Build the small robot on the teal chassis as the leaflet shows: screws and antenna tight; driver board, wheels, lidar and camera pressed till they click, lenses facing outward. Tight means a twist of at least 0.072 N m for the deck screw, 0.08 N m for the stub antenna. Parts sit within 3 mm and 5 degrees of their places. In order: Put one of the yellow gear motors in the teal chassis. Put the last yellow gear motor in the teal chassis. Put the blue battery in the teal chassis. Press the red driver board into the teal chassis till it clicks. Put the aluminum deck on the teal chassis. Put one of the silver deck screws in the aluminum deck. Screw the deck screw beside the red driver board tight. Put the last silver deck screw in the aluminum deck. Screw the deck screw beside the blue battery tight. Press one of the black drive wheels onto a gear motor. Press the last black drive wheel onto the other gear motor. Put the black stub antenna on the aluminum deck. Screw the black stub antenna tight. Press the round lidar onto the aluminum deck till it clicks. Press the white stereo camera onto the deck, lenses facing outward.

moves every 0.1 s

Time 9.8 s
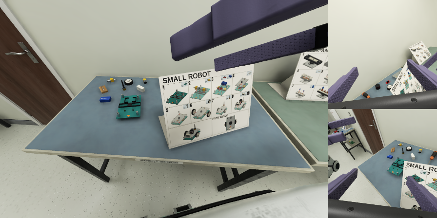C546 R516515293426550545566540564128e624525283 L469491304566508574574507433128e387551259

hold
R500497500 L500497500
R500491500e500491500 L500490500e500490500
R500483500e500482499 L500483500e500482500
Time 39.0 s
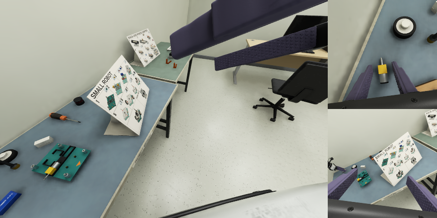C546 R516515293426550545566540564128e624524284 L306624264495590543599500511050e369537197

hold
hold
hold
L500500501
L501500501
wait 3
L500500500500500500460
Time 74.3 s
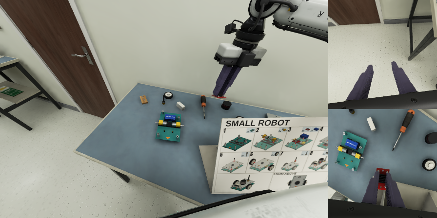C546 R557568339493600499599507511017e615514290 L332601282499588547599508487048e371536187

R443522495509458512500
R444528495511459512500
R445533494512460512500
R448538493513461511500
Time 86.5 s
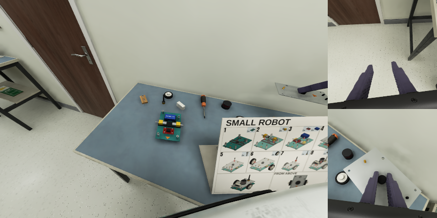C546 R657571355488581558598500521021e640534248 L331600282499588547599508487048e371535187

R462454511498510501500
R458458509498510501500
R454463508498511501500
R450469506498512500500
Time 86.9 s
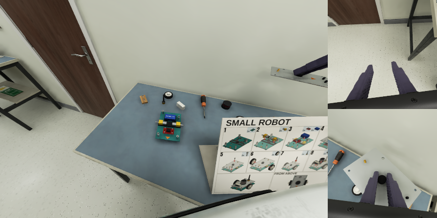C546 R639552359497583556600501504021e638533255 L331600282499588547599508487048e371535187

R447474503498512500500e494492524
R444480501498513501500e491490524 Le499502500
R442487499498513501500e489488527
R441494498499514500500
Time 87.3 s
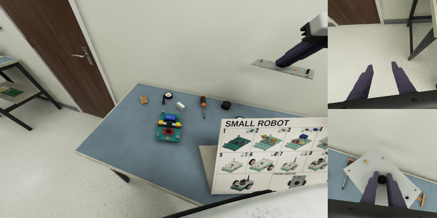C546 R615544359508584553599500484021e635530266 L331601282499588547599508487048e371537187

R441501496499514500500
R442507494499514500500
R443511493499514500500
R443516492499514500500
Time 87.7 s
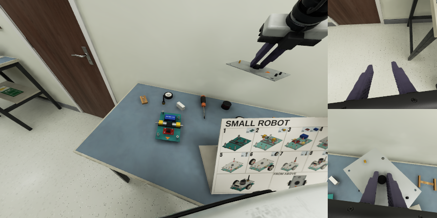C546 R589546356520584550593499463021e626526281 L331601282499588547599508487048e371537187

R444520491500514500500e472487533
R445523491501514500500e469477529
R447524490501514500500e465472527
R448527489501513500500e459470525
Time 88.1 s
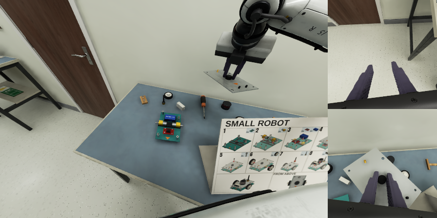C546 R568555353531584545584498446021e612517295 L331601282499588547599508487048e371537187

R449530489501513499500e453469523
R451532489501512499500e446470521
R452533490502512499500e443478519
R453535490502511500500e442490518
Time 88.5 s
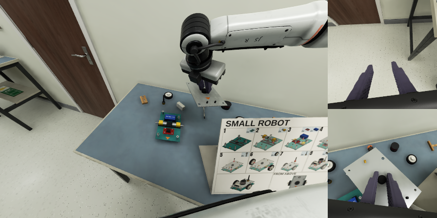C546 R544570347542581540571498429021e588505304 L331601282499588547599508487048e371537187

R454538490502511500500e440499516
R456540490502510499500e441510514
R457541490502508499500
R459543491502507499500
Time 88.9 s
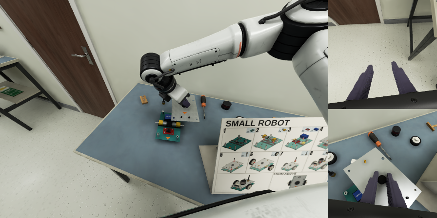C546 R524588342550580535559499419021e561509310 L332601282499588547599508487048e371537187

R462543493502505500500
R471539495
R481533497
R491522499500500500500
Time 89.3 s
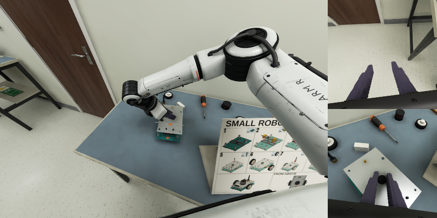C546 R511605340552579533555500416021e545522311 L332601282499588547599508487048e371537187

R498512500
R500507500
R501504500
R500502500
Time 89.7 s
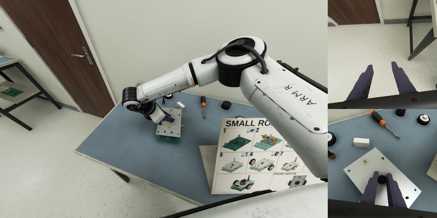C546 R511610340552579533554499416021e543525311 L331601282499588547599508487048e371537187

R500500500
hold
hold
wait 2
R499501500500500501500
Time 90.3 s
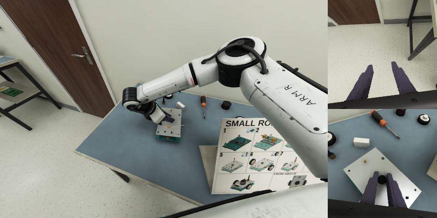C546 R511610340552579533554499416021e543525311 L332601282499588547599508487048e371537187

R499502501
R500503500
R500503500501500500500
R499504500
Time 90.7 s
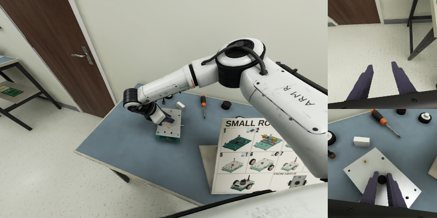C546 R511611340551579534554500416021e543525311 L332601282499588547599508487048e371537187

R499504500
R500504500
R500503500
R500503500
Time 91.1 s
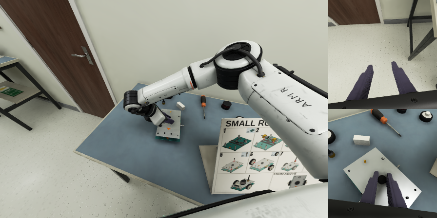C546 R510613340551579534554501416021e543527311 L331601282499588547599508487048e371537187

R500503500
R501502500
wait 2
R500501500500500500515
hold
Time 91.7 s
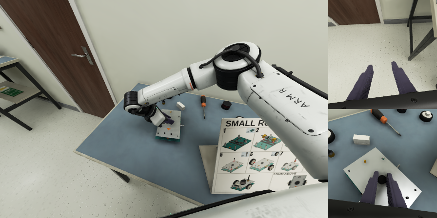C546 R510614340552579534554500416021e543527311 L331601282499588547599508487048e371537187

hold
hold
hold
hold
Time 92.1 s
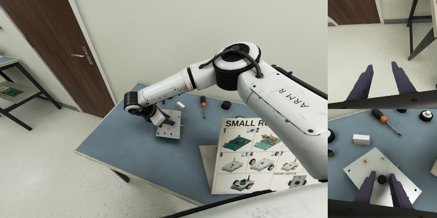C546 R510614340552579534554500416036e543527311 L332601282499588547599508487048e371537187

R500495500
R500487500
R500476499499497501500
R500465496499493501500
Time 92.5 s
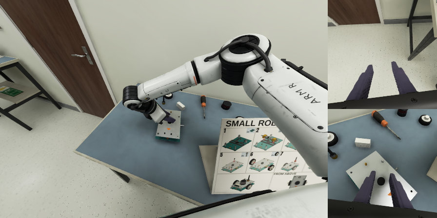C546 R510606339550580535557500418036e545524311 L332601282499588547599508487048e371537187

R501457493498490501500
R502452490498487501500
R503450488498484502500
R503450487498483501500e528464490
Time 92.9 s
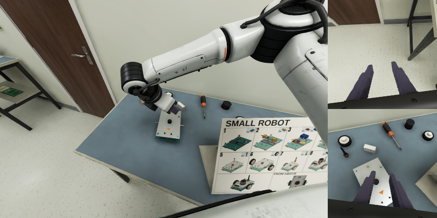C546 R511585335539582543574500432036e555509310 L332601282499588547599507487048e371537187

R503450485498483501500
R503450484499483500500
R504451484499483500500
R503451485499483500500e526475483
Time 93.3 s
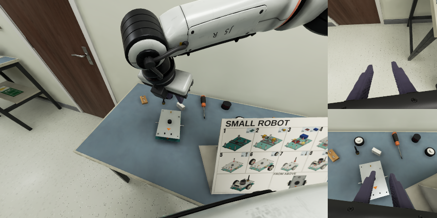C546 R513566329527582550588500452036e568496304 L332601282499588547599507487048e371537187

R503453485500486500500e522469476
R503456485501489499500e518472476
R503463487500492499500e513483483
R503473491e508487487
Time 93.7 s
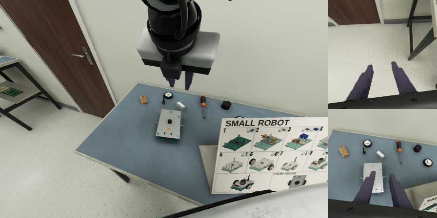C546 R514545322517582554595500469036e577485295 L332601282499588547599508487048e371537187

R502484495500499500500e503489490
Re501494495
R500499500
hold
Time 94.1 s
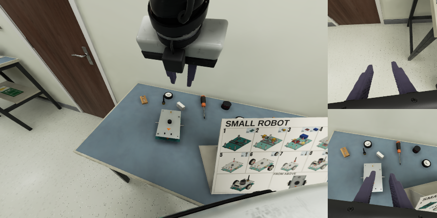C546 R515543321517582555595500470036e578483292 L331601282499588547599508487048e371537187

hold
B500500498
B500500490
B500500480
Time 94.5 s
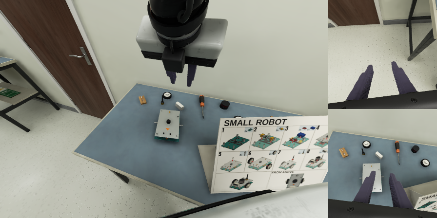C546 R515543321517582555595500470036e577483293 L332601282499588547599508487048e372537186

L501500501 B500500469
R501501500 B500500460
L501500501 B500500451
R501500500 L500500501 B500500443
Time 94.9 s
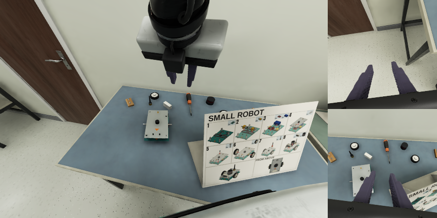C546 R515543321517582555595500470036e578483292 L332601282499588547599507487048e371537187

B500500435
L500500501 B500500430
B500500426
R500500500500501500500 B500500424
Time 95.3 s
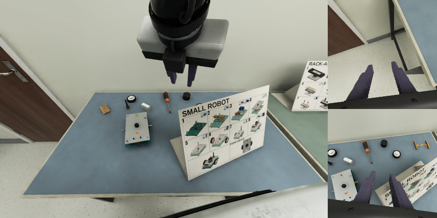C546 R515543321517582555595500470036e576483294 L332602283499588547599507487048e372537183

L501499500 B500500422
R501500500 B500500422
B500500423
B500500427
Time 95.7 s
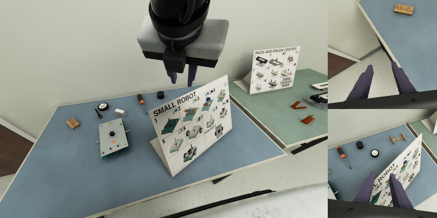C546 R515543321517582554595500469036e575483294 L332601283499589546599507487048e372537183

B500500431
L499500499 B500500437
R499500500 B500500444
B500500452
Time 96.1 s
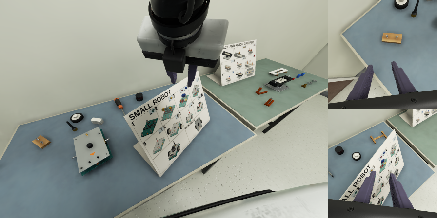C546 R515543321517582555595501469036e578483292 L332601283499589546599507487048e371537187

B500500461
L500500499 B500500471
B500500481
R499500500 L499500499 B500500491
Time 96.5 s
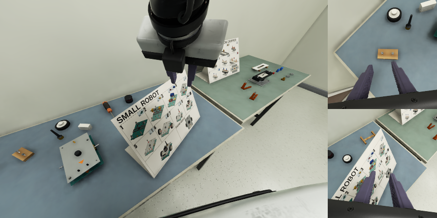C546 R515543321517582554595501469036e577483293 L332601282499589546599508487048e371537187

R498500500500499500500 L499500498
hold
L500500500
hold
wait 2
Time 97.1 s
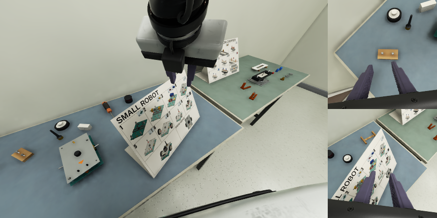C546 R514543321517582555595501470036e578483292 L332601282499588547599508487048e371537187

L504503505497496498479
L508506510493491496500
L511508514489485494500
L513510515485481493500
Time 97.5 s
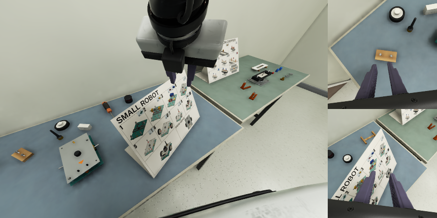C546 R515543321517582555595501470036e578483293 L334604286499592538600501500027e369536194

L514512516483477493500
L514514516482475494500
L512516514482475495500
L510518512484477497500
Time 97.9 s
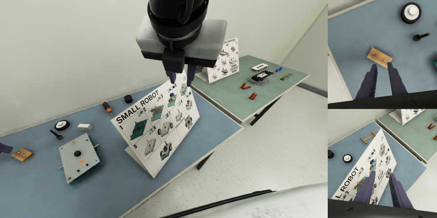C546 R514543321517582555595501470036e578483292 L340610293500599512593495536027e368535215

L507519507489484499500
L504517503493490500500
L501510501
hold
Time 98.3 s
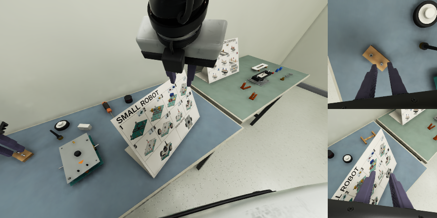C546 R514543321517582555595500470036e578483293 L342616295501600500585500552027e369536226

hold
hold
L499504500
L499508499
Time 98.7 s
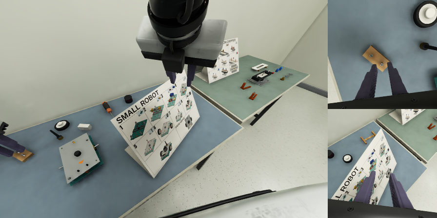C546 R514543321517582555595501470036e578483293 L342617295500600500585500552027e369536226

L500512499500499501500
L500513499
L500511500500500500500
L500508500
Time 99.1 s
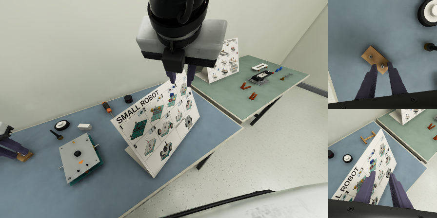C546 R515543321517582555595501470036e578483293 L342622295500600500585500553027e369538227

L500505500
hold
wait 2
L500500501500500500473
hold
